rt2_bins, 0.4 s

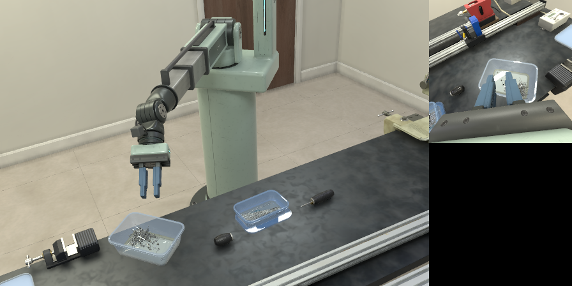R 984 119 140, 76 25 -60, 31 -95 0, 22. Camera 1733 593 792, -80 -31 -52, -32 94 -7

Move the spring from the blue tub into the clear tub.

0 124 127 130 130 122 127 195
